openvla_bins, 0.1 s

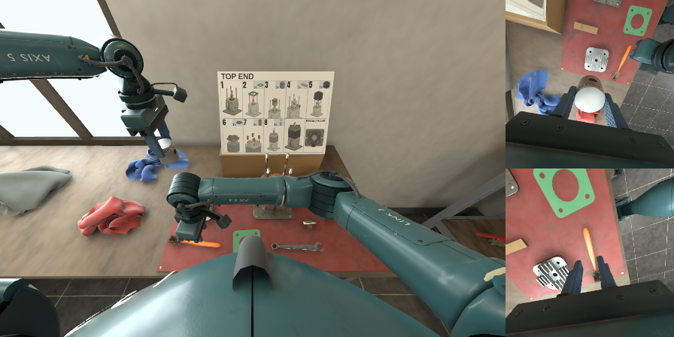R -155 189 500, -8 68 72, -11 72 -69, 27. L -243 -60 460, 0 69 72, 0 72 -69, 49. Base. Head 0 46. Camera 591, 0 -70 -72

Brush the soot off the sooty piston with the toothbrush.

128 128 128 128 128 128 62 128 128 128 128 128 128 88 128 127 128 128 128
